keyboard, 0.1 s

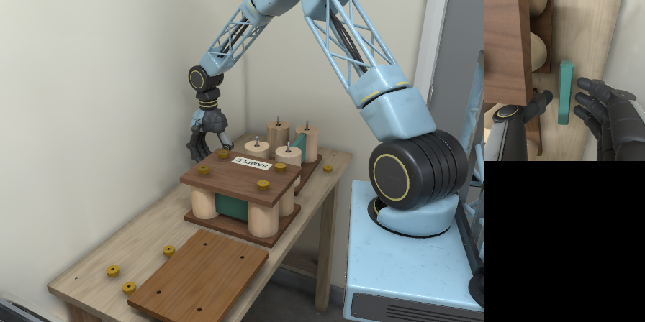R -117 657 1280, 1 100 -1, -89 1 45, 41, tips 0 -34 176, 30 31 178, 0 30 178, -30 31 178. Base. Camera 754, -1 47 88, 100 3 0

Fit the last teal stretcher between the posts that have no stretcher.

> f1 x9 thumb 0 1 0 index 0 -1 0 middle 0 -1 0 ring 0 -1 0
